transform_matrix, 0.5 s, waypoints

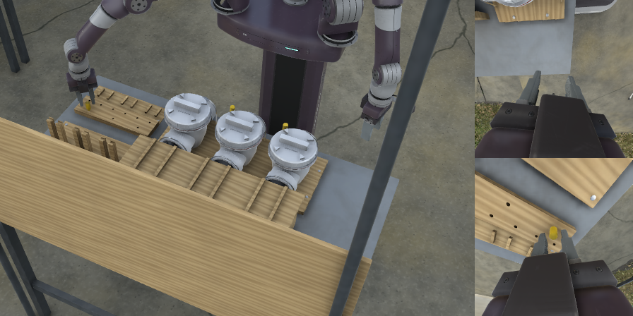R 418 -575 57, -1 1 -100, 65 -76 -1, 30. L 319 392 251, 1 0 -100, -97 23 -1, 51. Base. Camera 1640 502 1559, -61 -25 -76, -41 91 3
right matrix: 0.763 0.646 -0.010 0.418 0.646 -0.763 0.010 -0.575 -0.001 -0.014 -1.000 0.057; gripper: 0.030
left matrix: -0.233 -0.972 0.007 0.319 -0.972 0.233 0.002 0.392 -0.004 -0.006 -1.000 0.251; gripper: 0.051
base: 0.000 0.000 0.000

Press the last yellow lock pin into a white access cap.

right matrix: 0.763 0.646 -0.010 0.418 0.646 -0.763 0.009 -0.575 -0.001 -0.013 -1.000 0.049; gripper: 0.000
left matrix: -0.233 -0.972 0.007 0.319 -0.972 0.233 0.002 0.392 -0.003 -0.006 -1.000 0.251
